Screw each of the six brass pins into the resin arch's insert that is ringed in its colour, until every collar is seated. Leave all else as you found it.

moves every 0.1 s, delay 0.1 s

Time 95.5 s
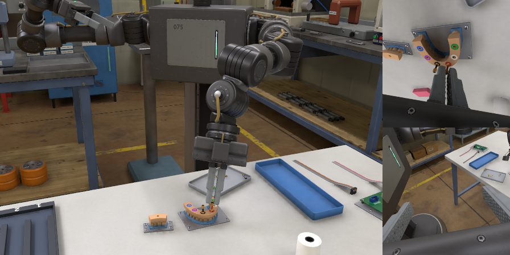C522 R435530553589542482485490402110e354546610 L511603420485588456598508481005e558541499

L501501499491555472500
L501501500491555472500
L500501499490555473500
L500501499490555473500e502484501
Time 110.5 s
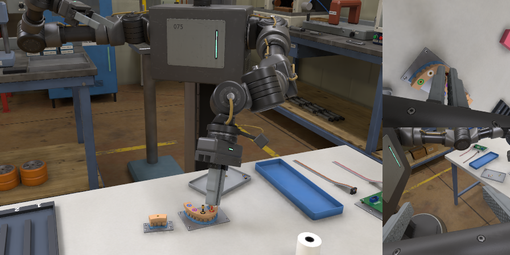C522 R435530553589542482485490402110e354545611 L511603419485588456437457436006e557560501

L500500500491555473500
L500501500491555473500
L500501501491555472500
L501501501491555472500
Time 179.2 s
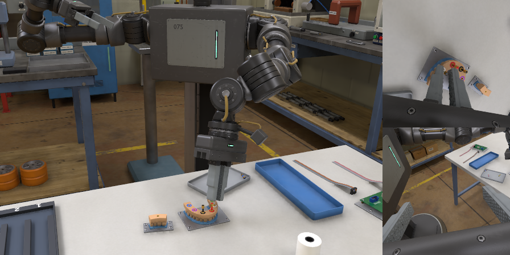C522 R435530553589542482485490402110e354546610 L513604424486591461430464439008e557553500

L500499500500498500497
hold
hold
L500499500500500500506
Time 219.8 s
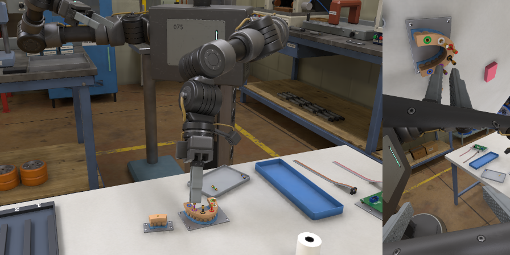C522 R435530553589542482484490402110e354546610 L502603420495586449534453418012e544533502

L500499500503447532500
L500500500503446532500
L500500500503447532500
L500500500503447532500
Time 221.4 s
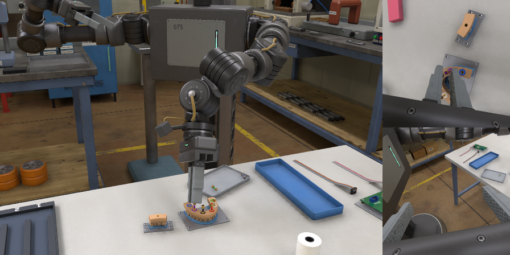C522 R435530553589542482484490402110e354546610 L502603420495586449459545579012e548547501

L500500500504446532500
L500501500504447532500
L500501500503447532500
L500502500503447532500
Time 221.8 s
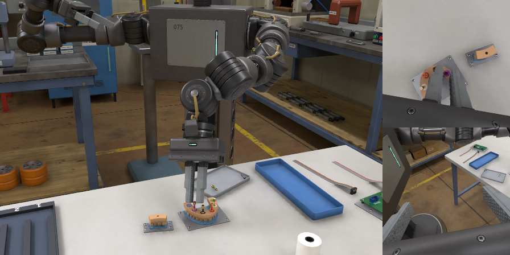C522 R435530553589542482484490402110e354546610 L502603420495586449402506520012e549552501

L500502500503450530497
L501502500502467519500
L500501500500487508497
L500499500500499501497
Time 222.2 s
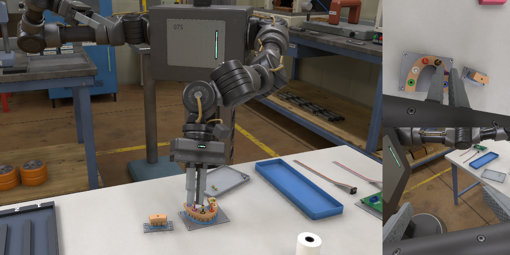C522 R435530553589542482485490402110e354546610 L502604420495586449406478474009e550557502

hold
hold
hold
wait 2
L500500501498520488500
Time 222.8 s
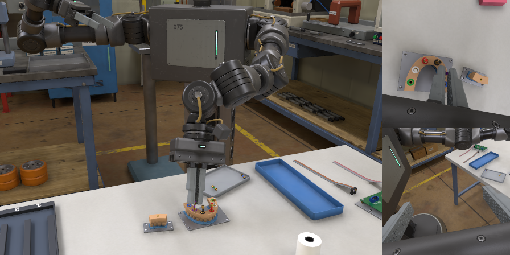C522 R435530553589542482484490402110e354546610 L502604420494586449406479474005e550557502

L500500501497539476500
L500500500497551469500
L500500500497553468506
L501500500497553468500
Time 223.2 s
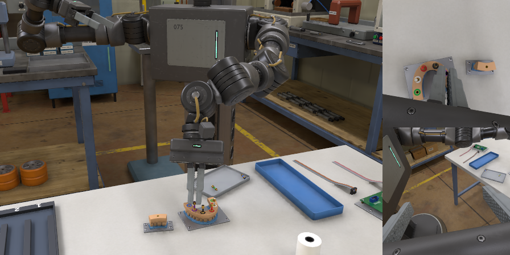C522 R435530553589542482485490402110e354546610 L502604420495586449403508524005e549552501

L501500500497553468500
L501499500497553468500
L501499500497553468500
L501499500496553468500
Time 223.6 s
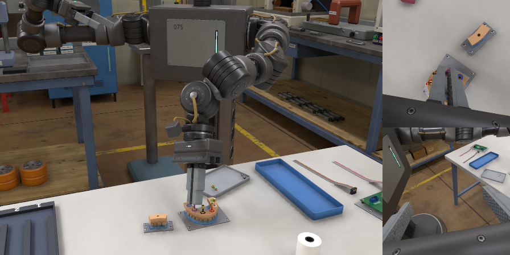C522 R435530553589542482484490402110e354546610 L502604420494586449444539573006e548549501

L500499500496553468506
L500499500496553468500
L500499500496553468500
L500500500496553468500
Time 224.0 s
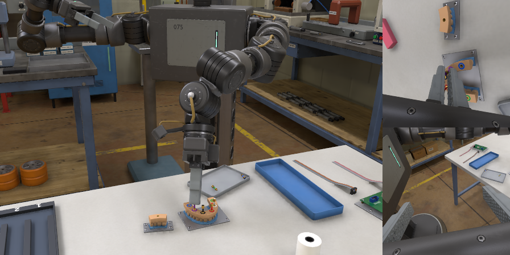C522 R435530553589542482484490402110e354546610 L502604420494586449533550580007e547544501

L500500501497553468500
L500500501497553468500
L500500501497553468500
L500500501497553468506
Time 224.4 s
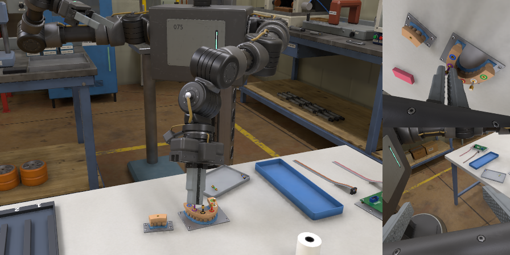C522 R435530553589542482485490402110e354546610 L502604420495586449587529540006e546541502

L500500501497553468506
L500500501497553469506
L501499500497553469500e500486501
L501499500497553468500
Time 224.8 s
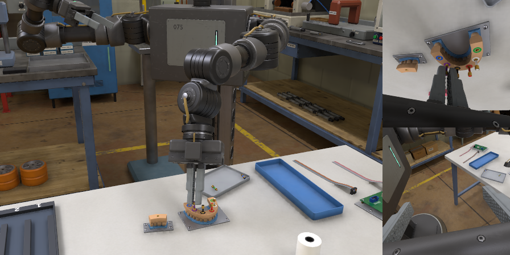C522 R435530553589542482484490402110e354546610 L502604420495586449595488470005e545538502

L501499500496553468500
L501499500496553468500
L501499500496553468500
L500499500497553468500
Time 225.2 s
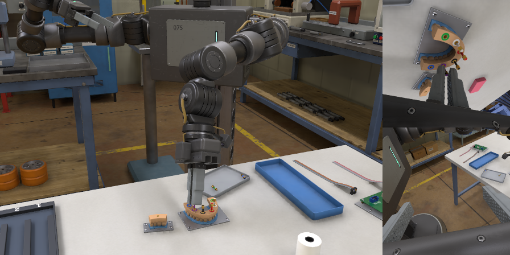C522 R435530553589542482484490402110e354546610 L502604420494586449541455420006e545533502

L500499500496553468506
L500499500496553468500
L500499501496553468500
L500499501497553468500
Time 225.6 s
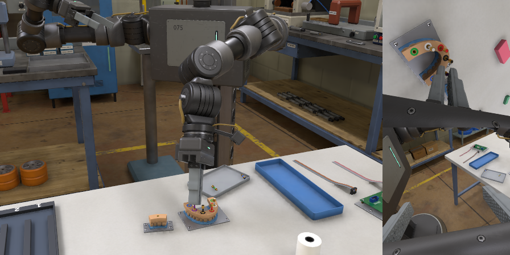C522 R435530553589542482485490402110e354546610 L502604420494586449451453427007e542527504

L500500501497550470510
L500500501498534480506
L500499500499517490500
hold
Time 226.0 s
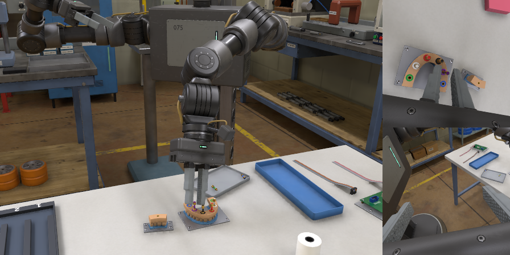C522 R435530553589542482485490402110e354546610 L502604420495586449409475467016e541524505

L500500500
hold
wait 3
L500499500
L500497500500497502500
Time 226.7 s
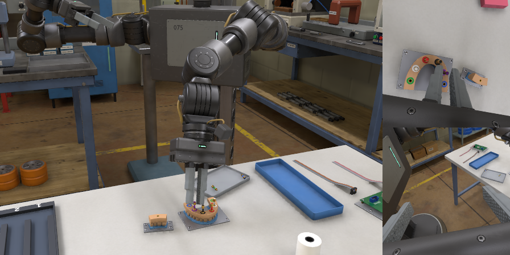C522 R435530553589542482484490402110e354546610 L502604420495586449407477471012e541524505

L500497500501481511500
L500498500502463522500
L500500500503451529500
L501500500503449531500
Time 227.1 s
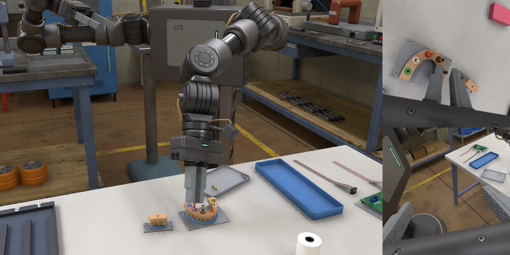C522 R435530553589542482484490402110e354546610 L502603420495586449434459438012e542526504

L501500500503448531500
L500500500503449531500
L500500500503449531500
L500500500503449530500
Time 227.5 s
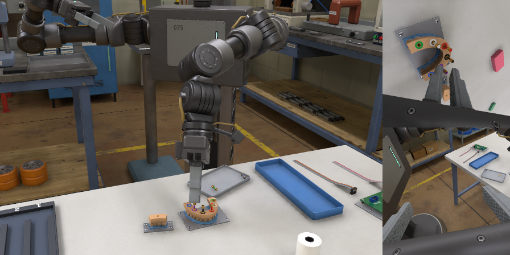C522 R435530553589542482484490402110e354546610 L502603420494586449509449414012e544531503

L500500501503449530500
L500500500503449531500
L501500500503449531500
L501500500503449531500
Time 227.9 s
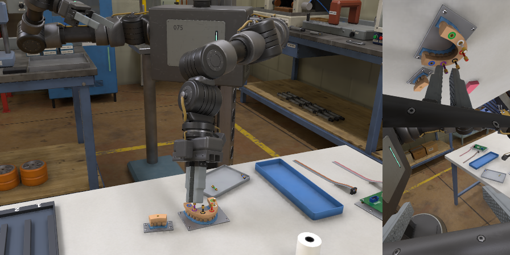C522 R435530553589542482485490402110e354546610 L502603420494586449577471443012e545535502

L500500500503448531500
L500500500503449530500
L500500500504449530500
L500500500503449531500
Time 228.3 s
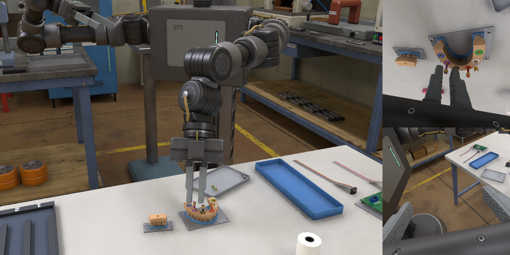C522 R435530553589542482485490402110e354546610 L502603420495586449599510507012e545539502

L500500500503448531500
L500500500503449531500
L499500500503449530500
L500500500503448530500
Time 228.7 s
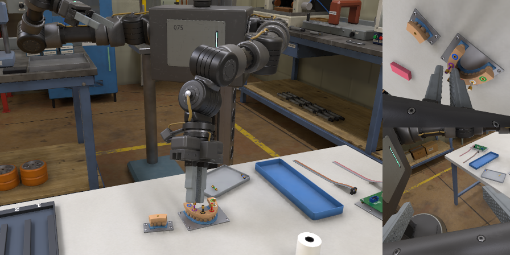C522 R435530553589542482484490402110e354546610 L502603420494586449568541560012e546541502

L500500501503448531500
L501500501503449531500
L501500500503449531500
L500500500503449531500
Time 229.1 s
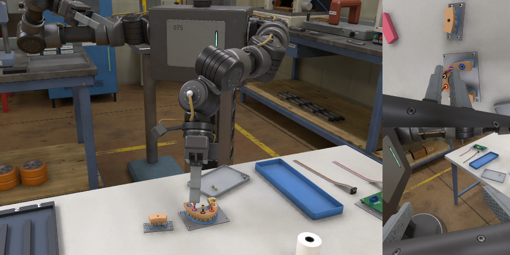C522 R435530553589542482485490402110e354546610 L502603420495586449485550585012e547546501

L500500500503449531500
L500500500503449531500
L501500499503449530500
L500500500503449530500
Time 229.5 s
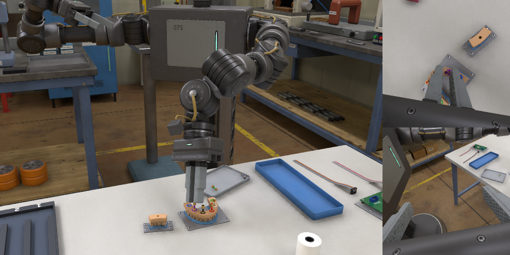C522 R435530553589542482485490402110e354546610 L502603420495586449419526552012e549550501

L500499500503449531500
L500500500503452529500
L501502500502468519500
L500504500501486509497
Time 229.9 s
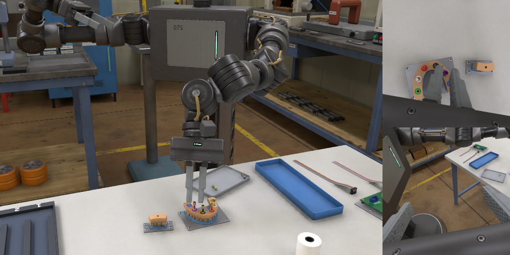C522 R435530553589542482485490402110e354546610 L502603420495586449400493499012e549554501

L500502500500498501497
L500501500500502499497
L499501500500502499497
L500500500
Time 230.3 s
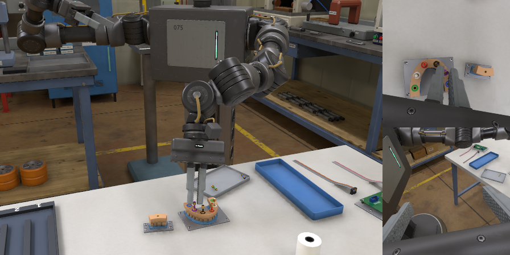C522 R435530553589542482485490402110e354546610 L502604420495586449401490494005e549555502

hold
hold
L500500500500500500497
hold
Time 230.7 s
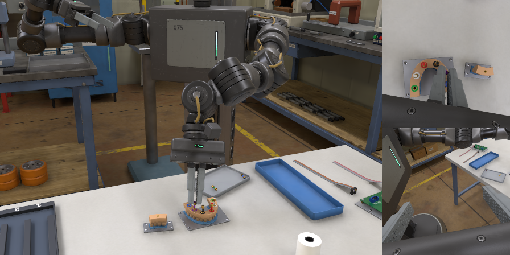C522 R435530553589542482484490402110e354546610 L502604420495586449401490494005e549555502

hold
L500500500498519489506
L500500500497538478500
L500500500497549471500
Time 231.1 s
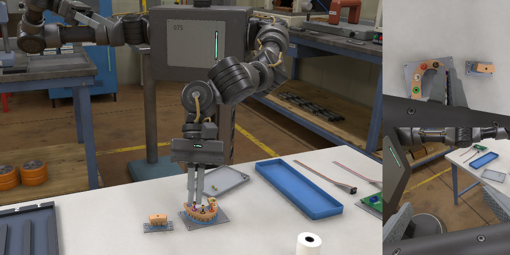C522 R435530553589542482485490402110e354546610 L502604420494586448400499509005e549555502

L501500500497549470500
L501500500497550469500
L501500500497551469500
L501500500497551469500
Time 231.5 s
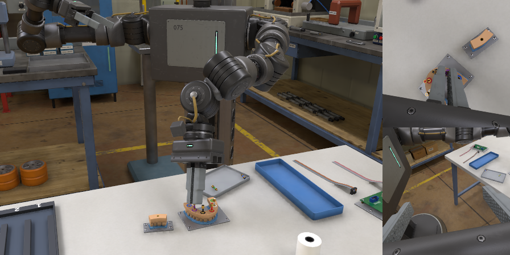C522 R435530553589542482484490402110e354546610 L502604420494586449442539572006e548549501

L501501500497550469506
L501501500496550469500
L500501499496550470500
L500501499497550470500
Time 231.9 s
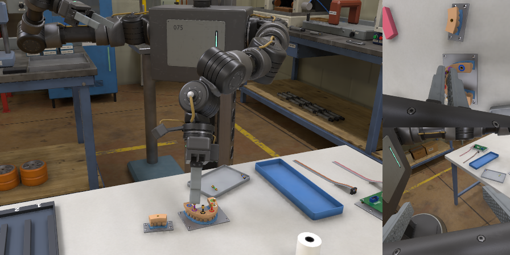C522 R435530553589542482484490402110e354546610 L502603420495585448516552584006e547545501

L500501500497551470500e496487500
Re500500499 L500502500497551469500
L500502500497551469500e497490501
L500502500497550470500
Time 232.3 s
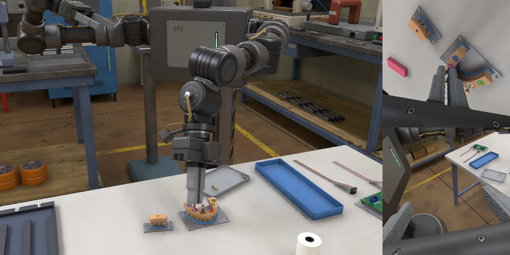C522 R435530553589542481484489402110e354546610 L502603420495586449582533547006e545540502

L500502500497550471506
L500502500497550470500
L500502500497550470506
L500501500497550469500
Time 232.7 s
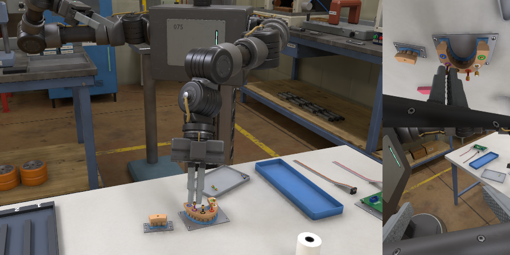C522 R435530553589542481484490402110e354546610 L502603420494586448600501491005e546538502

L501501500497550469500
L501501500497550469500
L501501500497550470500
L500501499497550470500
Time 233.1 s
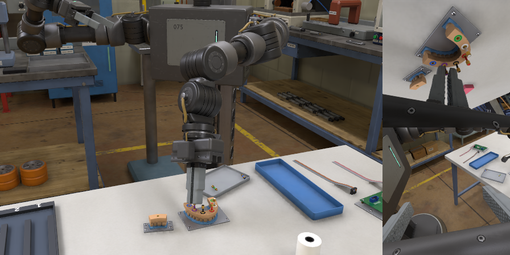C522 R435530553589542482484490402110e354546610 L502604420495586448565464433006e545535502

L500501499497550470500
L500501499497550470500
L500501499497551469500
L500502499497551469500e497494502
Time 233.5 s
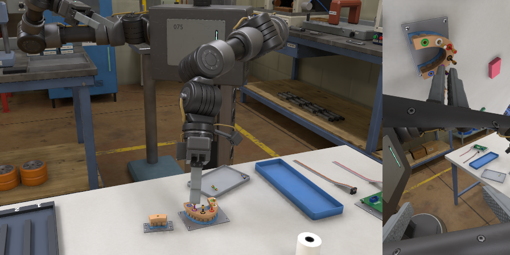C522 R435530553589542482485490402110e354546610 L502603420495586449483449416006e543530503

L500502500497550470500
L500502500497550470500
L500502500497548472510
L500502500499533481507
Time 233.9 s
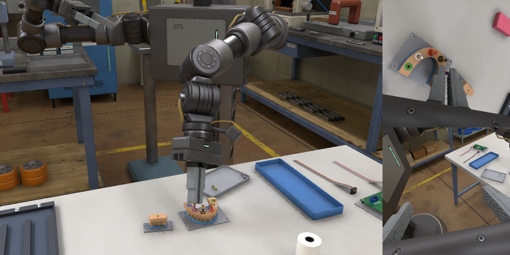C522 R435530553589542482485490402110e354546610 L502603420495585448419466452005e542526504

L500502500500516491500
hold
hold
hold
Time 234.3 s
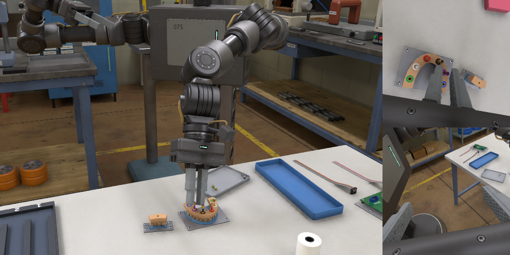C522 R435530553589542482485490402110e354546610 L502604420494586449410473465013e542525504

L500500500
hold
hold
hold
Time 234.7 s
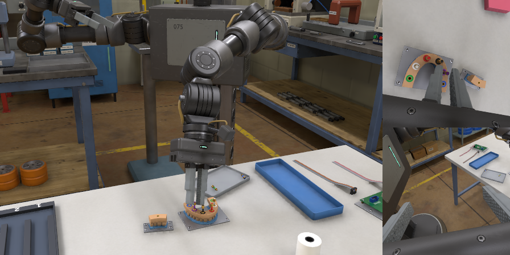C522 R435530553589542482484490402110e354546610 L502604420494586449411473464013e542525504

L500497500
L500496500500497501500
L500496500501481511500
L499498501502463522500
L501500500503452529500
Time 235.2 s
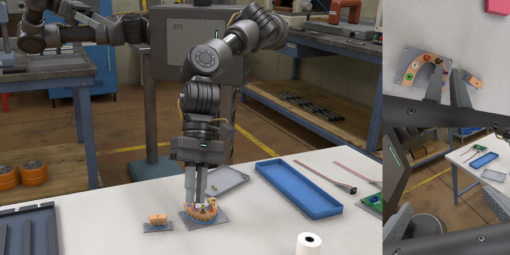C522 R435530553589542482484490402110e354546610 L502603420494586449420466451013e542526504

L500500500503450530500
L501500499503450530500
L500500500503449530500
L500500500503449530500
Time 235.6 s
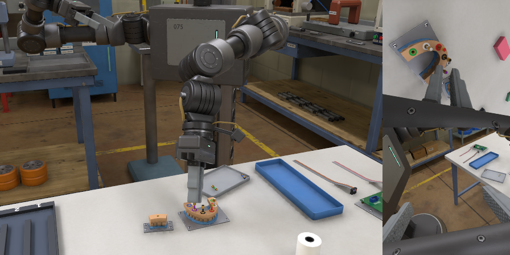C522 R435530553589542482484490402110e354546610 L502603420494586449475449418013e544530503

L500500500503450530500
L500500500503450530500
L500500500503450530500
L500500500503449530500
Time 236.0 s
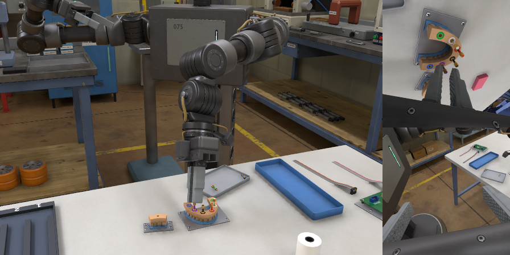C522 R435530553589542482485490402110e354546610 L502603420494586449559462429013e544535502

L501500500503449530500
L500500500503449530500
L500500500503449530500
L500500500503449530500
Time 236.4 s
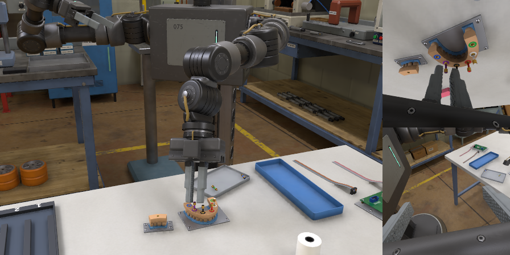C522 R435530553589542482485490402110e354546610 L502603420495586449599497486013e545538502

L500500501503450530500
L501500500503450530500
L500500500503449531500
L500500500503449530500
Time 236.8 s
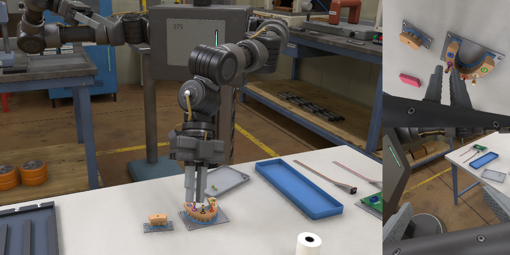C522 R435530553589542482485490402110e354546610 L502603420495586449579535550013e546542502

L500500500503450530500
L500500500503450530500
L500500500503449530500
L500500500503449530500
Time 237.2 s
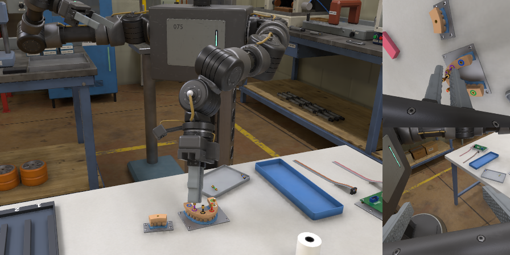C522 R435530553589542482484490402110e354546610 L502603420494586449513551585013e547545501

L500500500503449530500
L500500500503450530500
L500500500503449531500
L501500500502449530500
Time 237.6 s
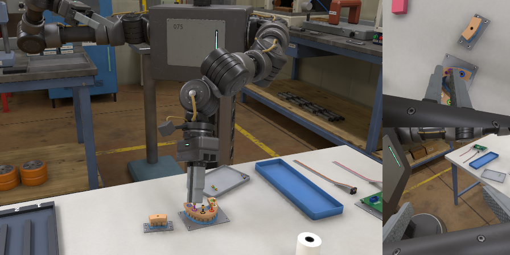C522 R435530553589542482484490402110e354546610 L502603420495586449447541574013e548548501

L501500500503449530500
L500500500503450530500
L500500500503452529500
L500502501502468519500
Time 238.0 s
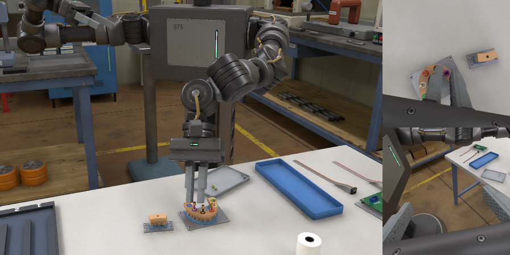C522 R435530553589542482484490402110e354546610 L502603420495586449401501513013e549555502

L500503500500486508497
L500503500499498501497
L500502500500502499497
L500501500500502499497
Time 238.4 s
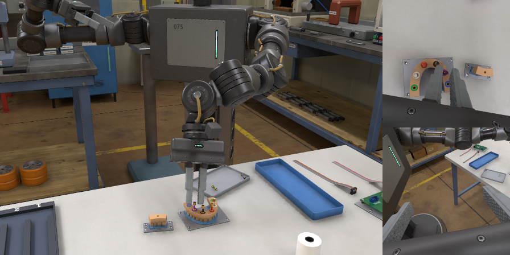C522 R435530553589542482485490402110e354546610 L502604420495586448401490493009e550557502

hold
L500500500500500500497
hold
hold
